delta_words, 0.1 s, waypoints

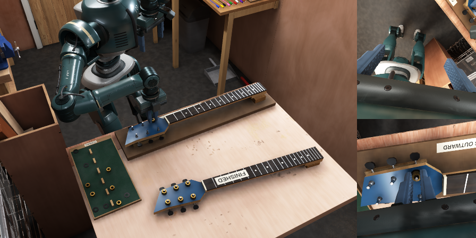R -101 1004 974, 1 100 0, 85 -1 53, 14. L -104 791 1193, 0 100 0, -55 0 -83, 110. Base. Camera 2036, 0 72 70, 100 0 0

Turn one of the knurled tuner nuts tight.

R right 0 tipaway 0 open 10 L right 0 B500500500
